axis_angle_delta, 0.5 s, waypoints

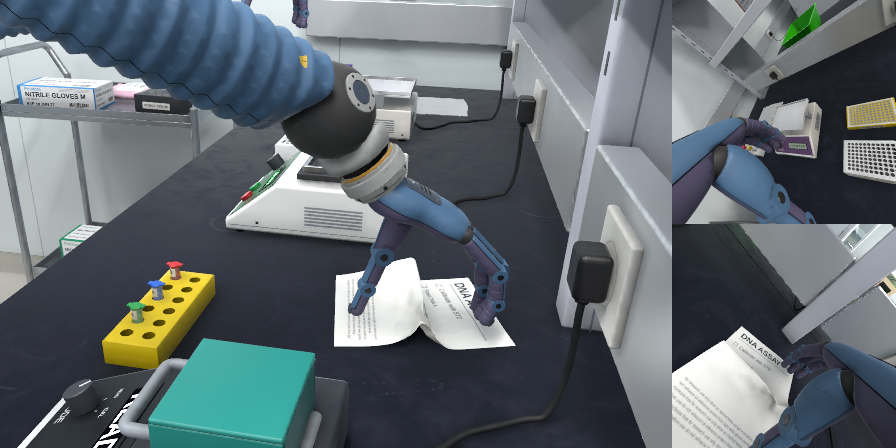R 642 -765 31, 1 0 -100, 84 -54 1, 116, tips 15 -24 140, 23 107 142, 6 107 142, -11 107 137. L 842 -83 245, 0 0 -100, -100 0 0, 116, tips 15 27 139, 23 -111 142, 6 -111 142, -10 -112 137. Camera 239 -1185 373, 52 75 -40, 83 -56 2

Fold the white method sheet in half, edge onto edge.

right position: 0.2 -0.1 -0.9; rotation: -0.30 -0.44 0.85 1.1; gripper: 11.5; thumb: 0.0 0.1 0.0; index: 0.0 0.0 0.0; middle: 0.0 0.0 0.0; ring: 0.0 0.0 0.0
left position: 0.0 0.0 0.0; rotation: -0.74 -0.67 -0.05 0.1
